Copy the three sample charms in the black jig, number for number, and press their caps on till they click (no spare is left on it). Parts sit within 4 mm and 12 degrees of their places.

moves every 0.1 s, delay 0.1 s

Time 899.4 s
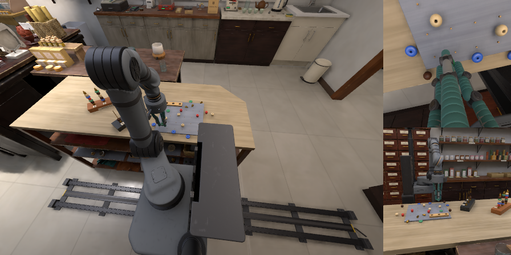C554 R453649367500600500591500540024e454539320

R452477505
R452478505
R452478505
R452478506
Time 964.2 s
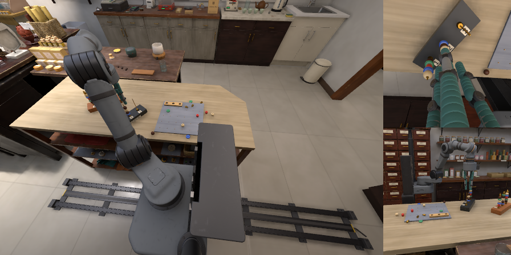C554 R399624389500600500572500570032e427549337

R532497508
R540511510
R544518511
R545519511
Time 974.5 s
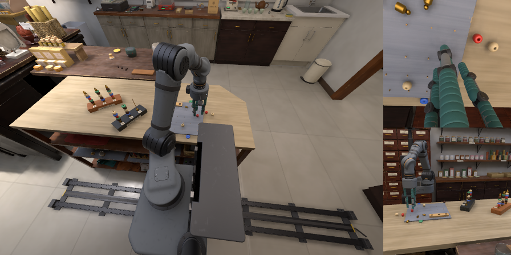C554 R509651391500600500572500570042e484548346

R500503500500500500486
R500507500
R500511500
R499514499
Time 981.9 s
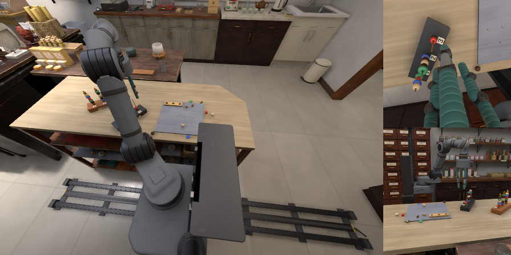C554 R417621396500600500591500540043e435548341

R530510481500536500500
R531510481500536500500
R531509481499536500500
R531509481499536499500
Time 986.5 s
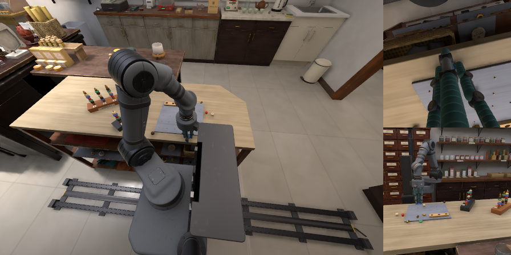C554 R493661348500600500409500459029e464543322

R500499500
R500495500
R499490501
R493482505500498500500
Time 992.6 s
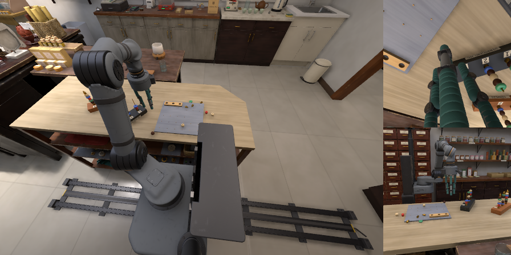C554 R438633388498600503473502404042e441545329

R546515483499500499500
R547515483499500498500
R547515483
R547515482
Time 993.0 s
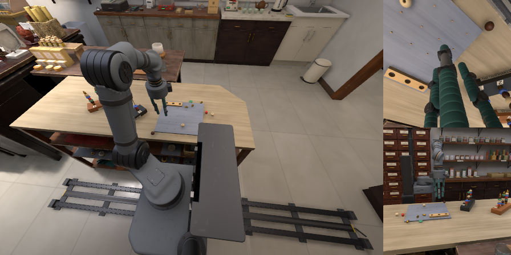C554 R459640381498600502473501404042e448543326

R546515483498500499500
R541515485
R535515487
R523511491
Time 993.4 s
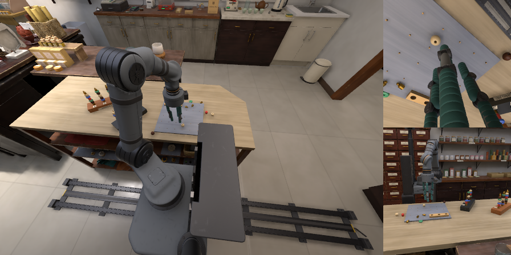C554 R478647373499600500473500404042e457543327

R511507496
R503504499
hold
R500500500500501499500
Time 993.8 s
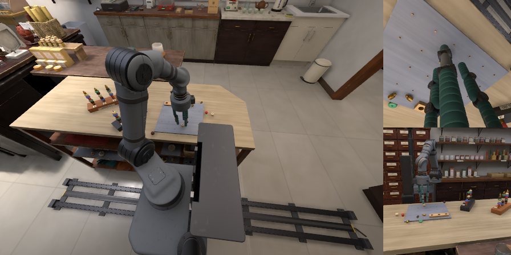C554 R485651371499600500473500404042e460544328

hold
hold
R499503500500500500489
R499506500
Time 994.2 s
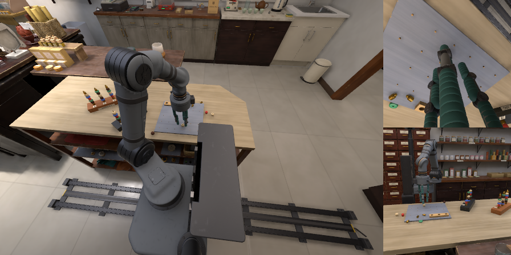C554 R485651371500600500472500404042e460544328

R500510500
R500513500
R500512501
R500510500
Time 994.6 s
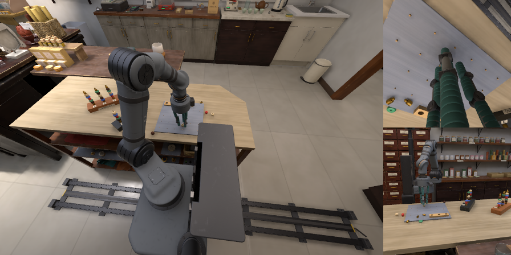C554 R485655371500600500472500404031e461545330

R500507500
R500504500
hold
hold
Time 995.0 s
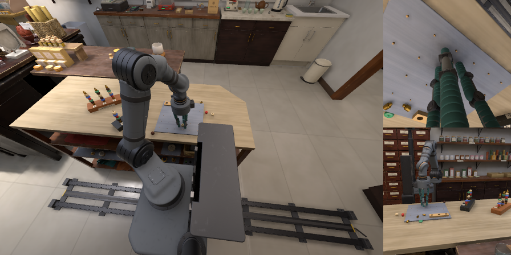C554 R485658371500600500472500404031e462546332

R500500500500500500479
hold
hold
hold
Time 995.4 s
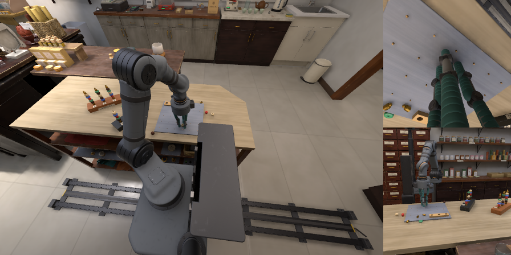C554 R485658371500600500472500404022e462546332

hold
hold
R500499500
R500495500
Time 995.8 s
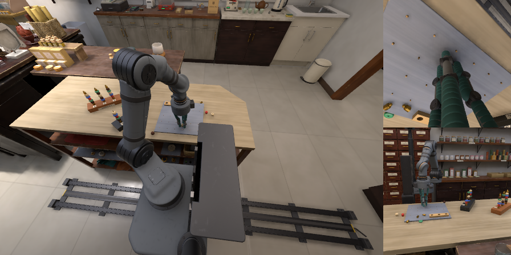C554 R485658371500600500472500404020e462546332

R499490501
R493483503
R486477506
R474476510
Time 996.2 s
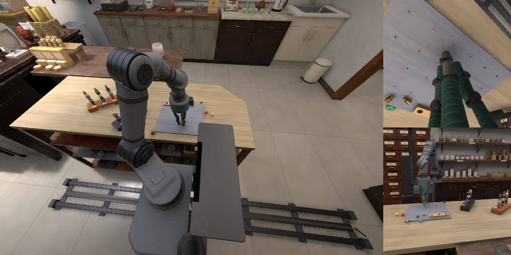C554 R483653372500600500472500404020e460545330

R464479513
R458481516
R456482517
R456482517
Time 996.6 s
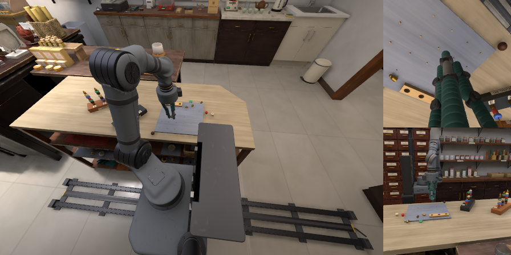C554 R467643378501600500472500404020e452543327

R456482517
R456482517
R457482516
R456482516
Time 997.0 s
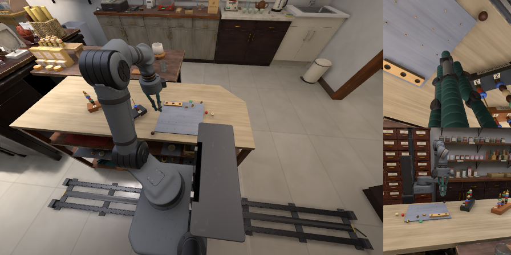C554 R448635385501600500472500404020e445544328

R457482517
R457482517
R457483517
R457483517
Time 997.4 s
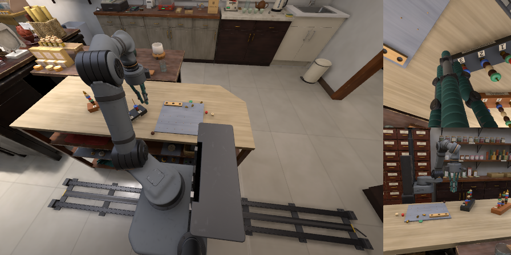C554 R429627392501600500472500404020e438547334

R458483517
R463487515
R471492512
R483497508500499502500
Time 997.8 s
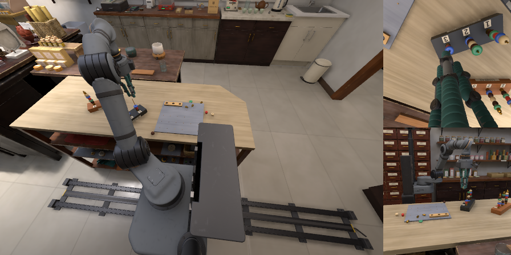C554 R411620399501600500472500404020e430552343

R493501505
hold
hold
hold
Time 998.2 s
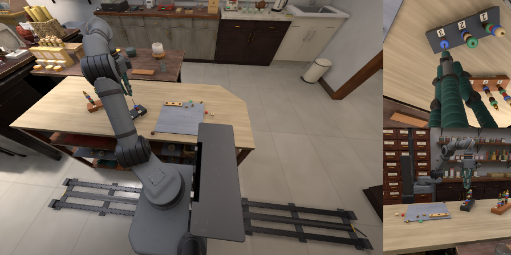C554 R408620401500600500473500404020e428555346

R500503500
R500507500
R500511500
R500514501
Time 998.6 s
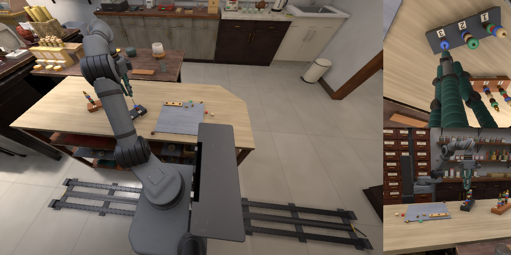C554 R408622401500600500473500404020e428555346

R500517501
R500519501
R500523500
R500527500
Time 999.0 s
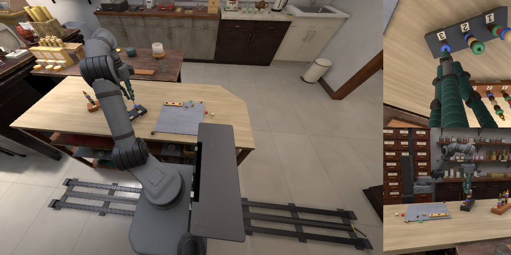C554 R408630401500600499473499404020e427556346

R500526500
R500521500
R500513500
R500507500501500500510
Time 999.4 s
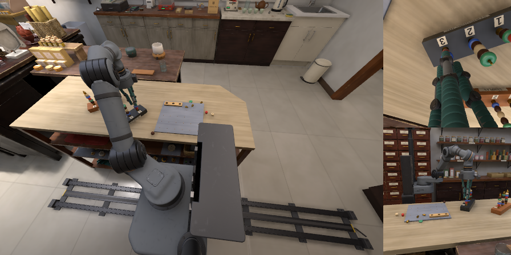C554 R408640401500600499473499404020e426558346

hold
hold
hold
hold
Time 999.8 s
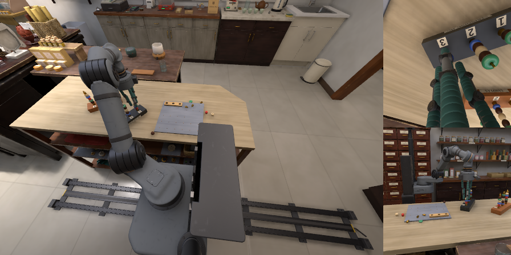C554 R408642401500600500473500404030e426558345

hold
R500493500
R500483500
R501469500
R504460501499498500512
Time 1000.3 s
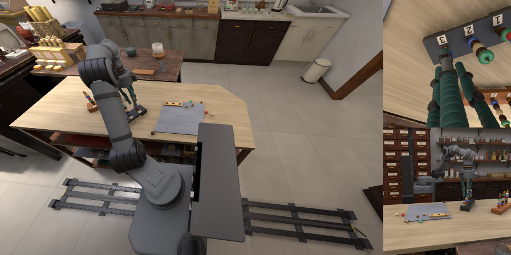C554 R408636401500600500473500404030e426557345

R513465504499491500500
R524477508499483499500
R536494512500474499500
R544508515500468500500
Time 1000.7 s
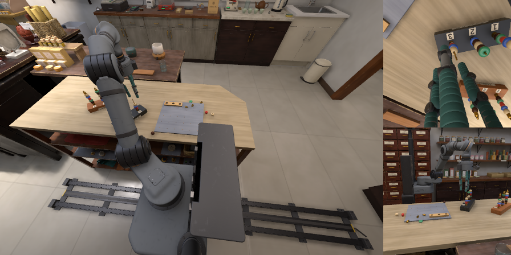C554 R415623404500600500491500400042e431554347

R548514516499466500500
R549515517500465500500
R549516517500464500500
R549515517500465499500
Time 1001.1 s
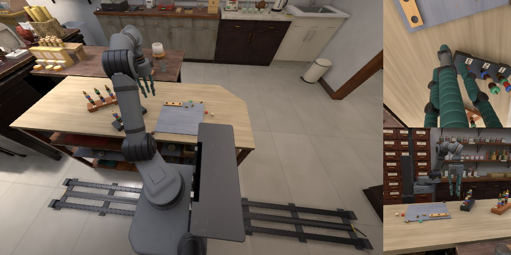C554 R436629410500600500543500410042e442554351

R548515517500465499500
R548517517500465500500
R548517516501465500500
R548518516501465500500
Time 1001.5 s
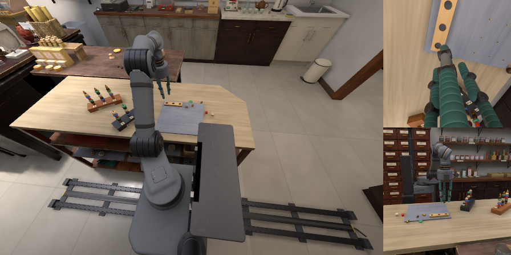C554 R458637418500600499583500444042e455556359

R548518516500465499500
R547518517500466499500
R547518517501466500500
R547518516501466500500
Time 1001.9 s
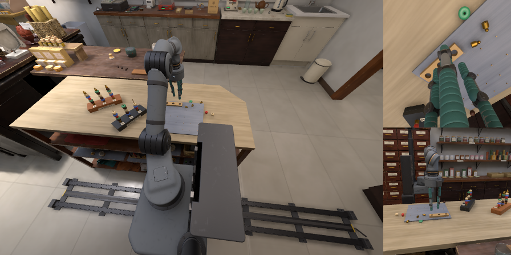C554 R479645425500600499600500494042e469561366

R543518514500469500500
R536517512500474500500
R523513509501483500500
R511508504501491500500
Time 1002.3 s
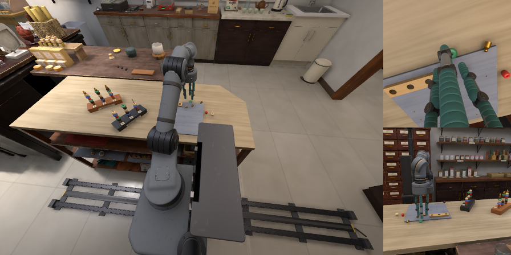C554 R496652430500600499593501536042e483569373

R503504502
R501501501
hold
hold
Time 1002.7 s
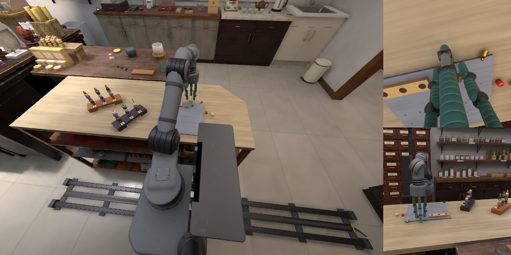C554 R498654431500600500591501541042e485571375

R500503500500500499496
R500507501
R500511501500500500500
R500513501
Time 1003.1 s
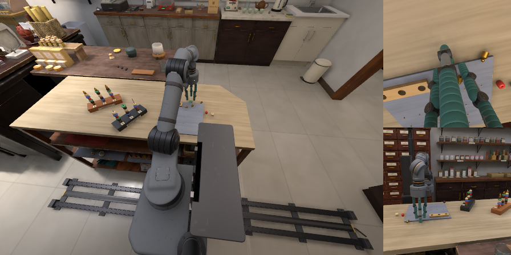C554 R498656431500600499591500541042e485571375

R500512501
R500510501
R500507500
R500504500
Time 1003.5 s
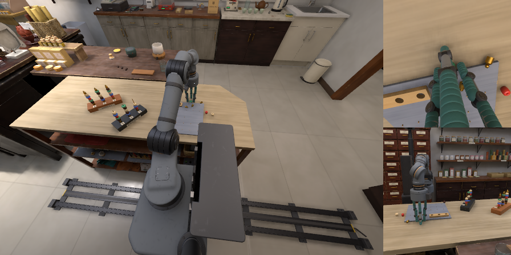C554 R498661432500600500591500541038e485573376

hold
hold
R501500500500500500483
hold
